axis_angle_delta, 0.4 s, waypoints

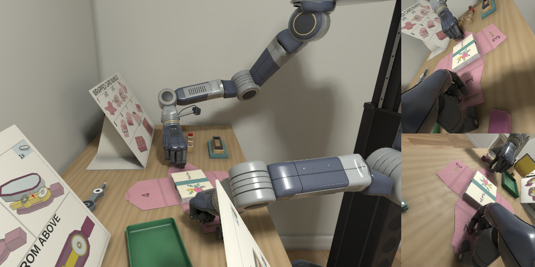R 470 -302 -3, 0 -1 -100, 4 100 -1, 14, tips 17 26 107, 17 67 107, 6 44 74, -10 41 66, -21 39 59. L 487 39 4, 2 -11 -99, -13 99 -11, 14, tips 18 -26 106, 18 -67 108, 6 -44 75, -10 -40 66, -22 -39 59. Base. Camera 702 508 430, -33 -88 -35, -94 35 2

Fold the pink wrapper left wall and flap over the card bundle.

right position: 0.0 -0.1 -0.5; rotation: -0.89 0.46 0.03 0.3; gripper: 1.6; thumb: -0.1 -0.1 0.1; index: -0.1 0.2 0.3; middle: 0.0 0.0 0.0; ring: 0.0 0.0 0.0; little: 0.0 0.0 0.0
left position: 0.1 -0.2 -0.6; rotation: 0.01 0.03 -1.00 1.7; gripper: 1.4; thumb: 0.0 0.0 0.0; index: 0.0 0.0 0.0; middle: 0.0 0.0 0.0; ring: 0.0 0.0 0.0; little: 0.1 0.0 0.0
